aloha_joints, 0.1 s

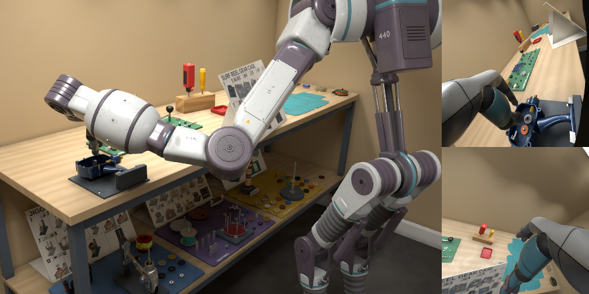R joints 119 21 -63 112 70 -114 81, 597 67 567, 0 0 -100, 100 0 0, 119, tips 21 -14 152, 30 130 154, 6 130 155. L joints -5 40 65 87 87 -92 -67, 309 799 105, 16 -7 -98, -89 43 -18, 9, tips 22 -37 153, 24 -79 155, 9 -55 91. Torso joints 500. Base. Camera -923 989 584, 83 -42 -37, -44 -90 3
[-0.082, 0.701, 1.129, 1.526, 1.517, -1.605, -1.163, 0.08, 0.022, -0.037, 0.153, 0.024, -0.079, 0.155, 0.009, -0.055, 0.091, 2.084, 0.365, -1.097, 1.957, 1.225, -1.983, 1.411, 1.00, 0.021, -0.014, 0.152, 0.030, 0.130, 0.154, 0.006, 0.130, 0.155, 0.500, 0.000, 0.000, 0.000]

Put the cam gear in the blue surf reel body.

[-0.084, 0.702, 1.127, 1.544, 1.508, -1.600, -1.141, 0.08, 0.021, -0.037, 0.153, 0.024, -0.078, 0.155, 0.008, -0.054, 0.093, 2.084, 0.365, -1.097, 1.957, 1.225, -1.983, 1.411, 1.00, 0.021, -0.014, 0.152, 0.030, 0.130, 0.154, 0.006, 0.130, 0.155, 0.500, 0.000, 0.000, 0.000]
